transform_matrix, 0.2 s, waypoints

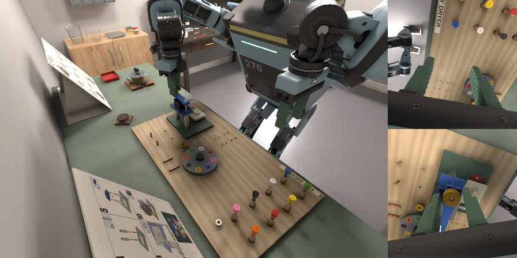R 494 -82 165, 0 1 -100, -86 -51 -1, 31. L 399 314 226, -1 0 -100, 100 0 -1, 54. Base. Camera 801 510 522, -42 -65 -64, -83 56 -3
right matrix: 0.514 -0.858 0.004 0.494 -0.858 -0.514 0.008 -0.082 -0.005 -0.007 -1.000 0.165; gripper: 0.031
left matrix: -0.002 1.000 -0.007 0.399 1.000 0.002 0.002 0.314 0.002 -0.007 -1.000 0.226; gripper: 0.054
base: 0.000 0.000 0.000

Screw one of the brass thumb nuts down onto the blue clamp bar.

right matrix: 0.861 -0.509 0.009 0.494 -0.509 -0.861 0.006 -0.082 0.004 -0.010 -1.000 0.165
left matrix: -0.001 1.000 -0.007 0.399 1.000 0.001 0.002 0.314 0.002 -0.007 -1.000 0.226
